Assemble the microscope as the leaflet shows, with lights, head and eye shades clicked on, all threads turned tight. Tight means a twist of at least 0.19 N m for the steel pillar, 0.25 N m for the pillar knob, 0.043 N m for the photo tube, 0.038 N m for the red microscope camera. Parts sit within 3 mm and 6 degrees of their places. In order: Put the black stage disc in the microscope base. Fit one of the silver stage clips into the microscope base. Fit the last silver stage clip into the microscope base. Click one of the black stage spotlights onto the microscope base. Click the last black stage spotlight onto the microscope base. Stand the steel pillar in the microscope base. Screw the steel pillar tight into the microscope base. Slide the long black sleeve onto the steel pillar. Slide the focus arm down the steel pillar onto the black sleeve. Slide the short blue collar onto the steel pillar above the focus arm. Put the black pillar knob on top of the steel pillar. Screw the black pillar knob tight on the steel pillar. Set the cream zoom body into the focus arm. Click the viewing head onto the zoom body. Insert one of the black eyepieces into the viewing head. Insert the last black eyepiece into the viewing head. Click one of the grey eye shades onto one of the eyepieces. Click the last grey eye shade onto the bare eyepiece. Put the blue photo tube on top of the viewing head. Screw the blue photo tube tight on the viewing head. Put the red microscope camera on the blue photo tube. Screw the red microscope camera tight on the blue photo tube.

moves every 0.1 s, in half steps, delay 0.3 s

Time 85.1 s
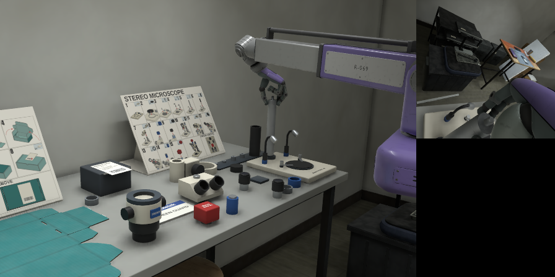C514 R558574681499600501600501505028t515525622i525569623m506568623r492528566l483531557e544524653

R503498498501388502500t500496500r500501505l500500504
R503498498501374502500t499498500r500501505l499500509
R503496498501370502500l499500505
R502496499503370501500r500501503l500500506
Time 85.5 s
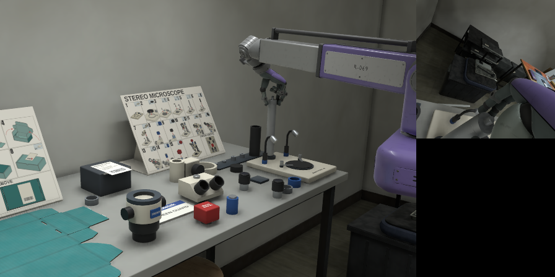C514 R558574681500600499589500545035t516522622i524573623m507572623r492528568l483531558e547524646

R503496501503368501500r500501503l500500505
R503496501502370503500r500501503
R503496501502370503500r499501503l500501502
R503496501502372503500l500501502
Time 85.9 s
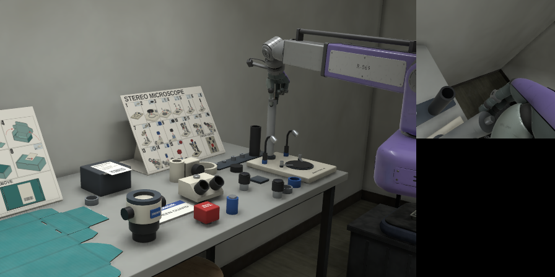C514 R558574680501600499521501598038t515521622i524574623m507574623r492530573l482531566e565524631

R502496503501370504500r500501502
R501496502499370503500l500501502
R499496503499372503500t500501500i500497500m500498500
R500496500499392503500t500504500i500494500m500495500
